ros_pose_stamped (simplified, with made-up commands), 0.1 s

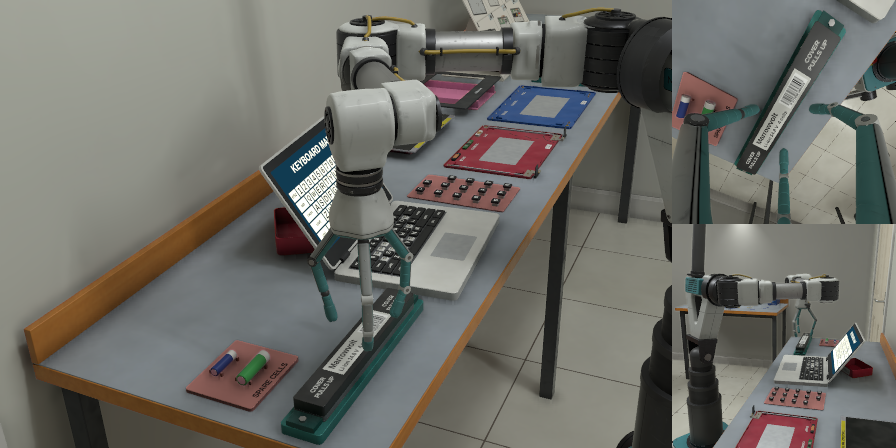R 567 -99 75, 0 0 -100, -59 81 0, 87, tips 0 -50 200, 44 25 200, -44 25 200. Base. Camera 1004 758 697, -38 -81 -44, -89 45 -5
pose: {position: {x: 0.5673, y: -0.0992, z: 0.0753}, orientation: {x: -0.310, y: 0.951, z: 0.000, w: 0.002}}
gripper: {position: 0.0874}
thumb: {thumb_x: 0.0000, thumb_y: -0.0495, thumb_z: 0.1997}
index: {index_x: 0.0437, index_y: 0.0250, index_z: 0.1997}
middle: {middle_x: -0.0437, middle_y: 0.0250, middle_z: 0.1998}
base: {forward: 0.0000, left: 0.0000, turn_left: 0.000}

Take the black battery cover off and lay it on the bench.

pose: {position: {x: 0.5657, y: -0.0991, z: 0.0411}, orientation: {x: -0.314, y: 0.949, z: 0.001, w: 0.002}}
gripper: {position: 0.0668}
thumb: {thumb_x: 0.0000, thumb_y: -0.0375, thumb_z: 0.1997}
index: {index_x: 0.0337, index_y: 0.0191, index_z: 0.1998}
middle: {middle_x: -0.0337, middle_y: 0.0191, middle_z: 0.1998}
base: {forward: -0.0001, left: 0.0000, turn_left: 0.000}
